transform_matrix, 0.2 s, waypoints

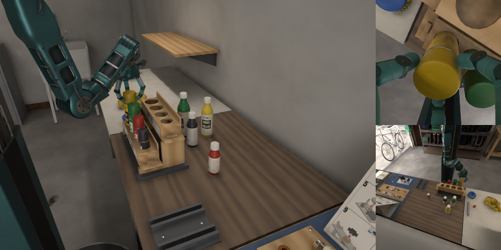R 302 288 226, -2 14 -99, 12 -98 -14, 52, tips 0 -34 153, 29 17 152, -30 17 152. Base. Camera 269 -741 619, 24 85 -47, 96 -27 -1
matrix: 0.992 0.121 -0.022 0.302 0.122 -0.982 0.141 0.288 -0.004 -0.142 -0.990 0.226; gripper: 0.052; thumb: 0.000 -0.034 0.153; index: 0.029 0.017 0.152; middle: -0.030 0.017 0.152
base: 0.000 0.000 0.000

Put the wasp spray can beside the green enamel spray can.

matrix: 0.992 0.122 -0.016 0.311 0.123 -0.980 0.153 0.285 0.003 -0.154 -0.988 0.256; gripper: 0.065; thumb: 0.000 -0.044 0.152; index: 0.037 0.021 0.152; middle: -0.037 0.022 0.152
